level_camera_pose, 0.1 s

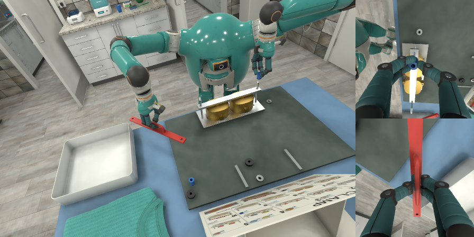R -199 555 549, -4 100 1, -54 -1 -84, 0, tips 0 1 142, 12 1 144, -12 1 144. L 266 494 712, -2 100 3, 23 4 -97, 6, tips 0 12 144, 12 -6 145, -12 -15 147. Base. Camera 686, -13 70 71, 98 18 0
R450639387496600501446499416000t500500500i500500500m500500500 L567623428498600503523504403006t500500500i500500500m500500500 B500500500

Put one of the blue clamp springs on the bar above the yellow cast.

R450638387496600501446499416000t500523484i500481489m500481489 L566624428498600503523504403000t500482491i500507497m500524488
